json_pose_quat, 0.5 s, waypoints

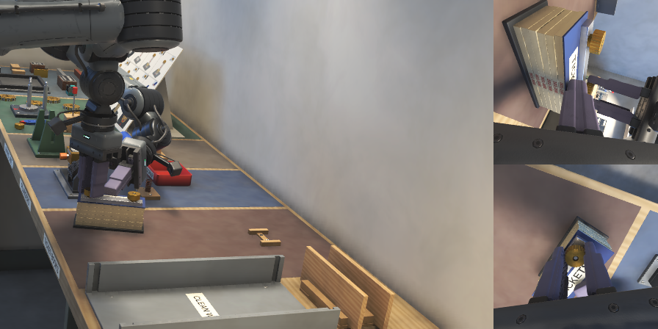R 349 -118 80, 0 0 -100, -48 88 0, 24. L 401 -85 67, -59 -74 -33, -21 -26 94, 0. Base. Camera -3 -1485 577, 43 86 -28, 90 -40 15
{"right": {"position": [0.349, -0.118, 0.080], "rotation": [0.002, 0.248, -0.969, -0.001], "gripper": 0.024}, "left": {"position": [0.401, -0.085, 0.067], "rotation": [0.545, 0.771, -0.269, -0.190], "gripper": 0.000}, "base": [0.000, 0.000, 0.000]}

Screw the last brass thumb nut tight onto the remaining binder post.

{"right": {"rotation": [0.002, 0.344, -0.939, 0.000], "gripper": 0.039}, "left": {"position": [0.400, -0.084, 0.064], "rotation": [0.541, 0.774, -0.268, -0.190]}}
